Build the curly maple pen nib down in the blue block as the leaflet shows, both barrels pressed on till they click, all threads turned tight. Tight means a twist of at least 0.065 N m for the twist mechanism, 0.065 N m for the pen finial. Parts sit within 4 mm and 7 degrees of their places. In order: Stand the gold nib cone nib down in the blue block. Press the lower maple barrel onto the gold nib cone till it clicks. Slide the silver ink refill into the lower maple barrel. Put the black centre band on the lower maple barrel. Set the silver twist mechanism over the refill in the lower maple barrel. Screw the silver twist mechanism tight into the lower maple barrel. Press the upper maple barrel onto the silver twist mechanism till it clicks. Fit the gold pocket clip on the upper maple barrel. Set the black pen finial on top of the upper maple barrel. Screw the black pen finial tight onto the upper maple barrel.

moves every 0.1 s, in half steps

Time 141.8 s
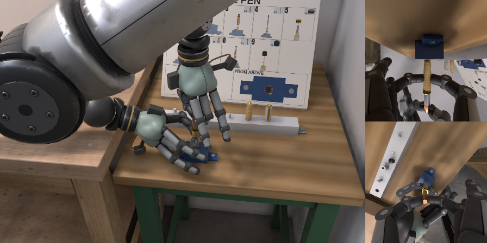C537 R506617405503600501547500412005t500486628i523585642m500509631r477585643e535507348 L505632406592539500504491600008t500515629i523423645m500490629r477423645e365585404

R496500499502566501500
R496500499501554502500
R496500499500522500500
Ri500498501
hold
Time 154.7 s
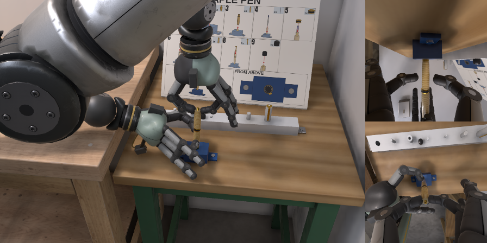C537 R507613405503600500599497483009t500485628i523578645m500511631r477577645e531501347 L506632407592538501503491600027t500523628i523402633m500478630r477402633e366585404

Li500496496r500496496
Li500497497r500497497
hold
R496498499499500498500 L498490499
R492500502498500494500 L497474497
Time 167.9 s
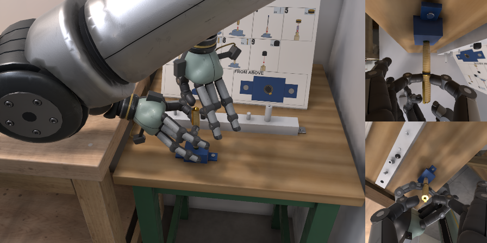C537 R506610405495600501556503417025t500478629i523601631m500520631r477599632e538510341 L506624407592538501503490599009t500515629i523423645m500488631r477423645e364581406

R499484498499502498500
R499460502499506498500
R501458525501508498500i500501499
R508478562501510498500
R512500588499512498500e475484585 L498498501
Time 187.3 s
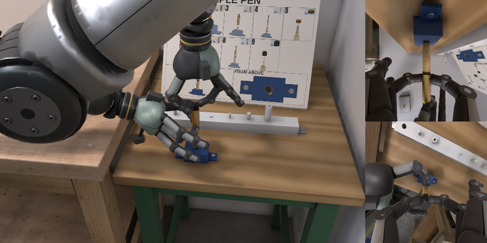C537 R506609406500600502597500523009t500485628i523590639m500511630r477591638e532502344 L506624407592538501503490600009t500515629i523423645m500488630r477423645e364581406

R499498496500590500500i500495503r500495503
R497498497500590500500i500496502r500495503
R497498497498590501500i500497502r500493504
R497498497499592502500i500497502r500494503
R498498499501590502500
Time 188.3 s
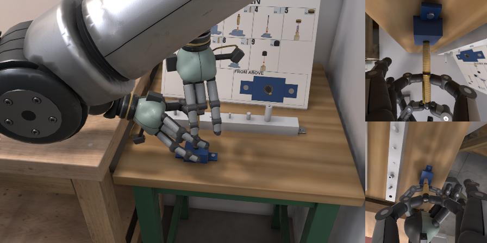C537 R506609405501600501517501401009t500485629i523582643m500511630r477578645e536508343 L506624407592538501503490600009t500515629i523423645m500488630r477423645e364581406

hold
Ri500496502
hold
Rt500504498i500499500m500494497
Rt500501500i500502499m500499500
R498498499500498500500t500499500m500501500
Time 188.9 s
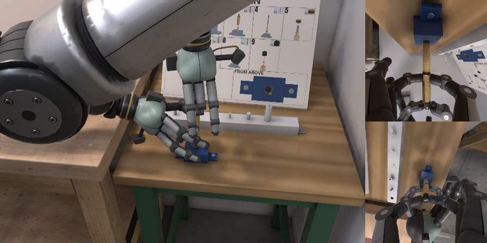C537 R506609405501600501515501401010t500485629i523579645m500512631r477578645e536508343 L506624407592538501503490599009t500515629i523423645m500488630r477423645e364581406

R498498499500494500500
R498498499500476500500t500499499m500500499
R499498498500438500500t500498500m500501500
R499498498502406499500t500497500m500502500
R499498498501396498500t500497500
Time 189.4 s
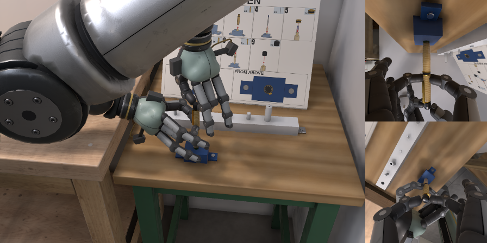C537 R506609405500600502563501423015t500482629i523580644m500514631r477578645e535507343 L506624407592538501503490600009t500515629i523423645m500488630r477423645e364581406

R497498497499394498500t500499500i500507497m500502500r500507497
R498498499499392498500i500514492m500502500r500516491
R498498501502392499500i500513492r500516490
R499498498502392499500i500509493r500515490
R499498498499394498500i500508493r500511492e487480506
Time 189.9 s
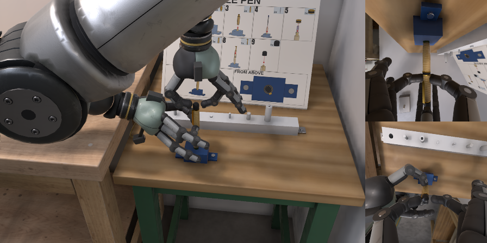C537 R506609405500600502599500514017t500481628i523594636m500516631r477597634e533503343 L506624407592538501503490600009t500515629i523423645m500488630r477423645e364581406

R498498499499394498500i500508493
R496498499501410498500r500504497
R498498499502452499500i500504497
Rr500501499
hold
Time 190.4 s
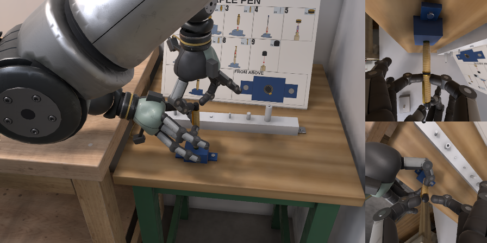C537 R506609406500600502579499561017t500481629i523602629m500516631r477602630e531500344 L506624407592538501503490600009t500515629i523423645m500488630r477423645e364581406

hold
hold
Rt500504500m500496500 Lt500486493
Rt500505500m500495500
Rm500495500
Rt500499500m500495500
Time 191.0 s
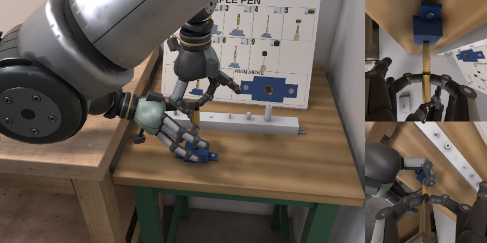C537 R506609406500600502579499561011t500485629i523602629m500513631r477602629e531500344 L506624407592538501503490600009t500515629i523423645m500488630r477423645e364581406

Rt500500499i500499501m500497498r500499501
Rt500503498i500495504m500494496r500495504
Rt500506497i500494505m500491494r500494505
Ri500494505r500494505
R498498499500524500500t500506497i500494505m500491495r500494505
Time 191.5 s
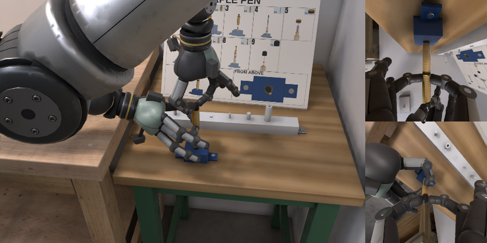C537 R506609406500600502581499559009t500485628i523596634m500511630r477596634e531500344 L506624407592538501503490600009t500515629i523423645m500488630r477423645e364581406

R497496497500560500500i500494505r500493505
R499496496500584500500i500493505r500493505
R499498496501590502500t500506497i500494504r500493504
R497498497501590502500r500493504
R497498497498590501500i500496502r500494503
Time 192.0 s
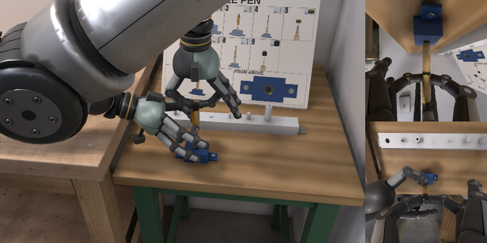C537 R506609405500600502599500484008t500485628i523588640m500511630r477586641e533503343 L506624407592538501503490599009t500515629i523423645m500488630r477423645e364581406

R498498499498592501500i500496502m500490495r500494503
R498498499501592502500i500496502r500494503
R497498497501590502500i500496502r500495502
R497498497500590500500i500496502
R497498497500592500500e504506505
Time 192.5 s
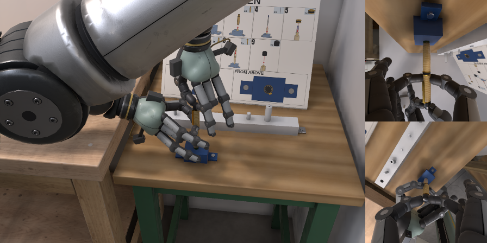C537 R506609405500600502551501414008t500485628i523582643m500511630r477578645e536507343 L506624407592538501503490599009t500515629i523423645m500488630r477423645e364581406

R498498499500592500500i500497501
R498498499500566500500
R498498499500528500500i500497501
hold
hold
Rt500504498m500493497
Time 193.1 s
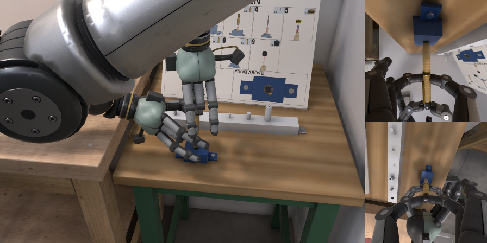C537 R506609405501600502515502401008t500485628i523578645m500511630r477578645e536508344 L506624407592538501503490599009t500515629i523423645m500488630r477423645e364581406

R499498496500498500500t500501499i500501500m500498499
R499498496500494500500t500499500m500500499
R498498499500486500500m500501500
R498498499500450500500t500499500
R499498498500412500500t500499500i500499500m500501500
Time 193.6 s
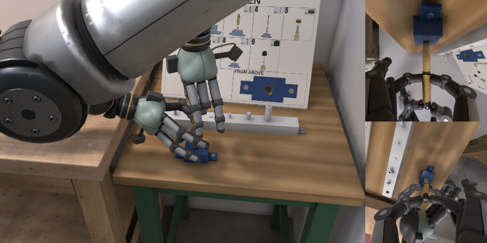C537 R506609405500600501542501409012t500484628i523579645m500513631r477578645e536508343 L506624407592538501503490599009t500515629i523423645m500488630r477423645e364581406

R499498498501396498500t500497500m500502500
R499498498501394498500t500497500m500503500
R499498498499394498500t500498500m500502500
R498498499499394498500t500500501i500509495r500509496
R498498501502392499500i500516491m500501500r500517491
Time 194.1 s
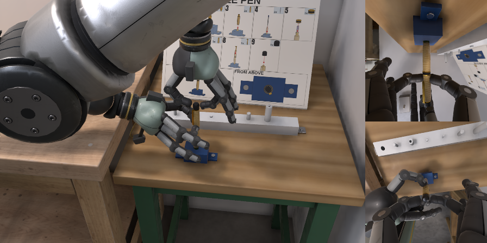C537 R506609405501600501599500487017t500481629i523583642m500516631r477583643e534504344 L506624407592538501503490600009t500515629i523423645m500488630r477423645e364581406

R499498498502392499500i500516490r500516490
R498498499499392498500i500514491r500512492
R498498499499400498500i500510493r500509493e486480508
R498498501500438500500i500506495r500506495
Ri500503497r500503497
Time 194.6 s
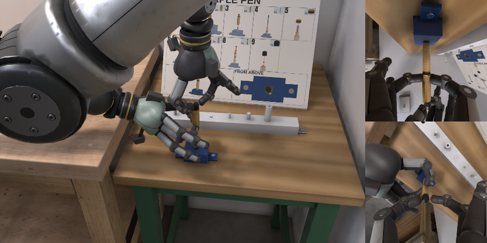C537 R506609406500600501579499561017t500482629i523600631m500516631r477600631e531500345 L506624407592538501503490600009t500515629i523423645m500488630r477423645e364581406

R499498496502498499500r500502498
Ri500503498r500504496
R498498499500500500500r500503497
Ri500503497r500504496
hold
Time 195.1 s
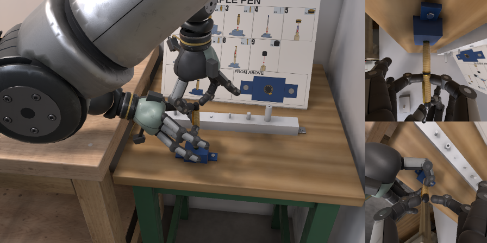C537 R506609406500600501579499561017t500482629i523602630m500516631r477599632e531500345 L506624407592538501503490599009t500515629i523423645m500488630r477423645e364581406

Rr500504496
Rt500501500m500499500r500503497
Rt500505500m500496500
Rm500495500
Rt500505500m500495500r500504496
Rt500500499m500499499
Rt500502498i500497502m500495497r500503497
Rt500504496i500494505m500491494r500499500
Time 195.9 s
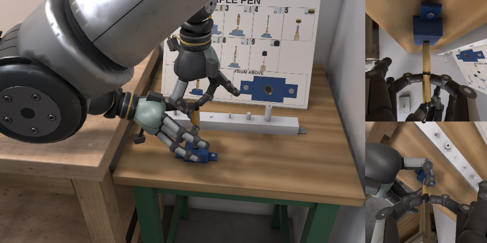C537 R506609406500600501579499561010t500485629i523601630m500513631r477598634e531500344 L506624407592538501503490600009t500515629i523423645m500488630r477423645e364581406

Rt500506496i500494505m500490494r500496503
Ri500494505m500490495r500495503
R498496499500528500500t500506497i500494505r500497502
R497496497500566500500i500493505r500499501
R497496497500584500500i500493504
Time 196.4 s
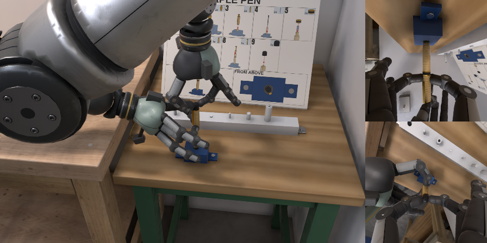C537 R506609406500600501595499532009t500485629i523591638m500512630r477588641e532501344 L506624407592538501503490600009t500515629i523423645m500488630r477423645e364581406

R498498499500590500500i500493504r500501499
R498498499501590502500i500493504
R497496497501592502500i500493504
R497498497500590500500i500493504r500497502
R498498499500588500500
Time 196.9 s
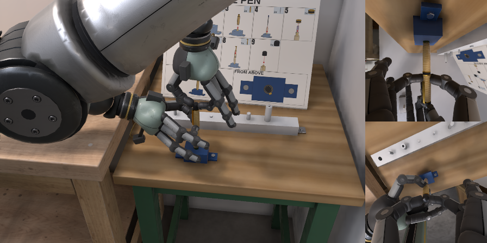C537 R506609405501600502586500450009t500486629i523581644m500512630r477587641e534505344 L506624407592538501503490599009t500515629i523423645m500488630r477423645e364581406

R498498499501590502500i500496502r500496502
R498498499501592502500r500499500
R497498497498590501500
R498498499498590501500r500497501
R498496499500564500500
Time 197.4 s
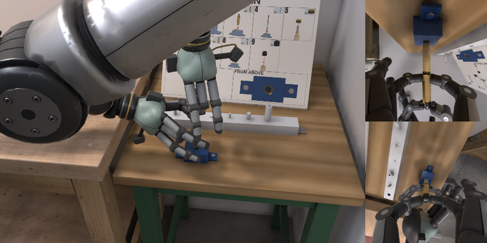C537 R506609406500600501520501402009t500486629i523578645m500512630r477583643e536509344 L506624407592538501503490600009t500515629i523423645m500488630r477423645e364581406

Rr500495502
R498498499500504500500r500495502
hold
Rt500505497m500491495r500498501
Rt500502499m500496498r500501500
R499498498502498499500t500499500m500499500r500502499
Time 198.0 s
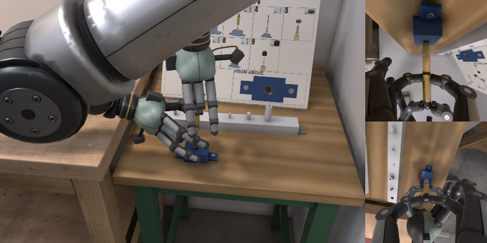C537 R506609406501600501515501401010t500485629i523578645m500512630r477579645e536509344 L506624407592538501503490600009t500515629i523423645m500488630r477423645e364581406

R499498498502496499500m500501500
R497498497500492500500t500499500
R497498497500462500500t500499500m500501500e494490502
R499498498500422500500t500498500m500502500
R499498498499400498500t500497500m500503500
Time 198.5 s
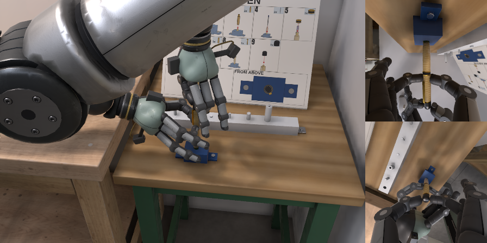C537 R506609406500600501554501416014t500483629i523578645m500515631r477580644e536507344 L506624407592538501503490600009t500515629i523423645m500488630r477423645e364581406

R499498498501394498500
R498498499502394499500t500499500i500512494r500510494
R498498499499394498500i500518489r500514492
R499498498499392498500i500517489r500517489
R499498498499392498500i500513490r500512492
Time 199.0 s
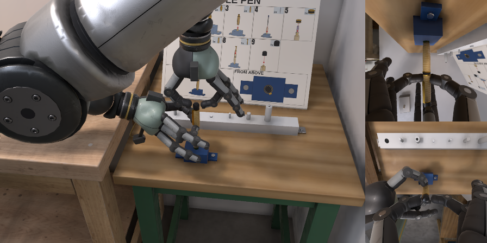C537 R506609406500600501600499502018t500482629i523595635m500517631r477595635e533503344 L506624407592538501503490599009t500515629i523423645m500488630r477423645e364581406

R498498499502394499500i500508493r500509493 Lt500485492
R498498499502396499500i500505496
R499498498502426499500
R499498498500470500500i500502499r500502499
hold
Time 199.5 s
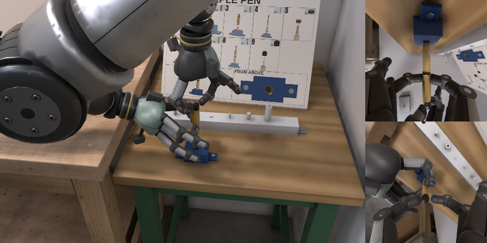C537 R506609406500600502579499561018t500482629i523603629m500517631r477603629e532501344 L506624407592538501503490599009t500515629i523423645m500488630r477423645e364581406

hold
Rt500501500m500499500
Rt500504500m500496500
Rt500505500m500495500
Rm500495500
Rt500499500m500495500
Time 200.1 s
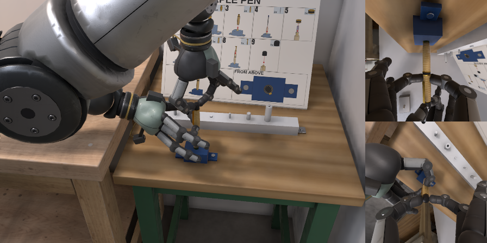C537 R506609406500600502579499561011t500485629i523601630m500513631r477603629e532501344 L506624407592538501503490599009t500515629i523423645m500488630r477423645e364581406

Rt500501499m500497498r500499501
Rt500503497i500498502m500494495r500497503
Rt500506496i500495505m500491494r500494505
Ri500492506r500493506
R498496499500526500500t500506497i500493505m500491496r500494505
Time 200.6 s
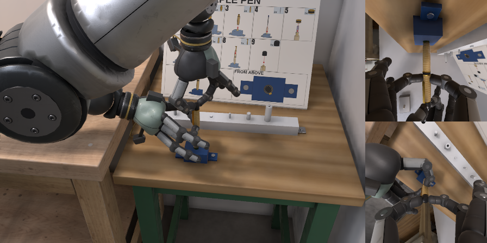C537 R506609406500600502581499559009t500485628i523595636m500511630r477597634e532501344 L506624407592538501503490600009t500515629i523423645m500488630r477423645e364581406

R497496497500564500500i500493505r500494505
R499498496500586500500t500506497i500493504r500494505e503508503
R499498498500590500500t500507497i500493504m500490495
R498498499500590500500i500493504r500497502
R497498497501590502500i500493504r500499501
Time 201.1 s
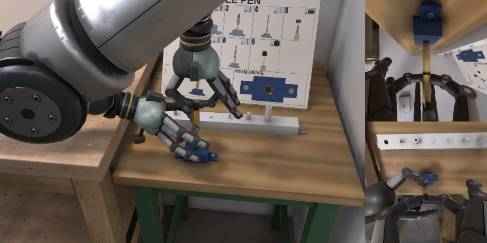C537 R506609406501600502598500482008t500485628i523585642m500511630r477588641e533503344 L506624407592538501503490599009t500515629i523423645m500488630r477423645e364581406

R497498497501590502500i500493504
R497498497501590502500
R498498499498592501500
R498498499498590501500
R497498497500590500500
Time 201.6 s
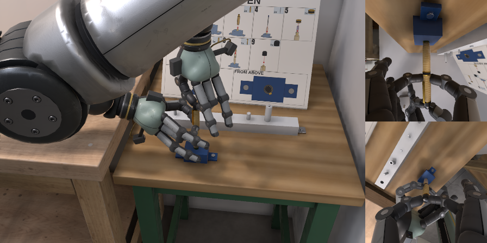C537 R506609406500600501550501413008t500486629i523579645m500511631r477589640e535507344 L506624407592538501503490600009t500515629i523423645m500488630r477423645e364581406

R497498497501590502500
R499498498501562502500
R499498498500528500500
hold
hold
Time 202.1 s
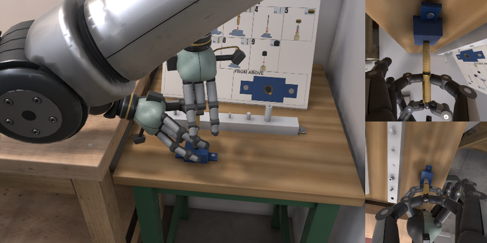C537 R506609405500600501514501401008t500486629i523579645m500511631r477589640e537509343 L506624407592538501503490599009t500515629i523423645m500488630r477423645e364581406

R498498499500498500500t500505497m500491495
R498498499500496500500t500502499m500496498
R498498499500494500500t500499500m500499500
R498498499502486499500m500501500
R499498498502450499500t500499500e492490502
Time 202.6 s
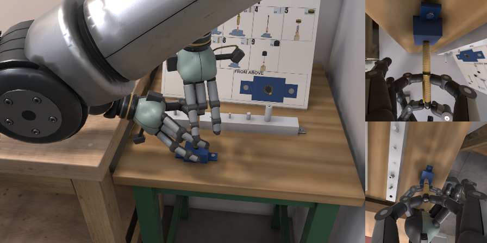C537 R506609406500600502525502403011t500484629i523579645m500513631r477589640e537509343 L506624407592538501503490600009t500515629i523423645m500488630r477423645e364581406

R499498498499412498500m500501500
R499500498499398498500t500498500m500502500
R498498499502392499500t500496500m500503500
R497498497502392499500
R498498499501394498500t500498500i500504498r500502498
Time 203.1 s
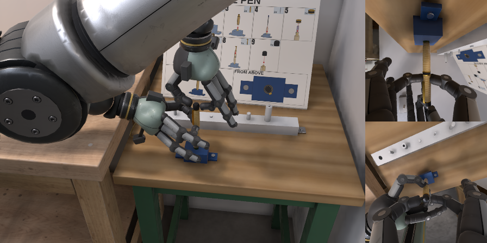C537 R506609406500600502595501468017t500481629i523579645m500516631r477589640e534505343 L506624407592538501503490599009t500515629i523423645m500488630r477423645e364581406

R499498498499394498500t500501500i500513492r500507495
R498498499499394498500t500501500i500517489r500511492 Lt500485491m500528473
R498498499501394498500i500516490r500509493
R499498498501400498500i500511492r500505495
R498498499500438500500i500507494r500504496
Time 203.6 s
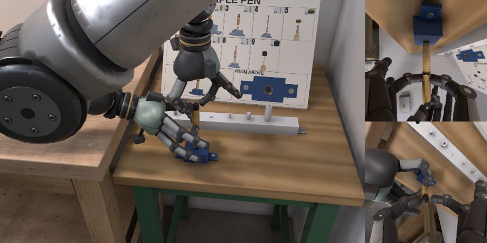C537 R506609406501600502581499558017t500482629i523599632m500516631r477597634e532501344 L506624407592538501503490599009t500515629i523423645m500488630r477423645e364581406

Ri500504496
R499498498500498500500r500507494
Ri500502499
Rt500502500m500498499r500504496
Rt500505500m500494499
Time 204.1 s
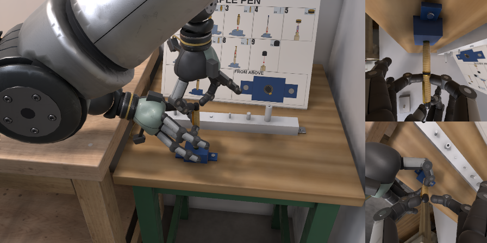C537 R506609406500600501579499561015t500482629i523603629m500515631r477602630e531501345 L506624407592538501503490599009t500515629i523423645m500488630r477423645e364581406

hold
Rt500499500m500495500
Rt500500499m500498499
R498498499t500503498i500498502m500495497r500497503
Rt500506497i500494505m500492495r500495504
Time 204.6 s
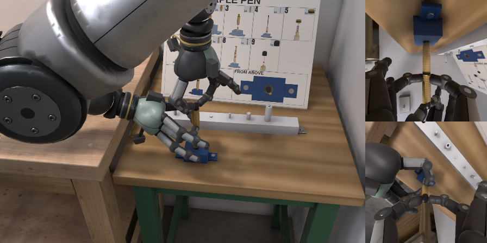C537 R506609406500600501579499561010t500484629i523602630m500511630r477601631e531501345 L506624407592538501503490599009t500515629i523423645m500488630r477423645e364581406

Rt500506497i500492506m500492495r500494505
R498498499500506500500t500507497i500493505m500491495r500494505
R497498497500538500500i500494505r500494505
R499496496500572500500i500493504r500493505
R499498496500588500500i500493504r500493504
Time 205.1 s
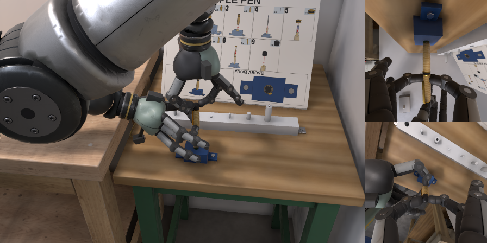C537 R506609406500600501596499528009t500485629i523590639m500511630r477591638e532502344 L506624407592538501503490600009t500515629i523423645m500488630r477423645e364581406

R498498499501592502500i500496502m500490495r500493504e506510500
R498498499501590502500r500493504
R497498497500592500500r500493504
R497498497500590500500r500493504
R497498497501590502500
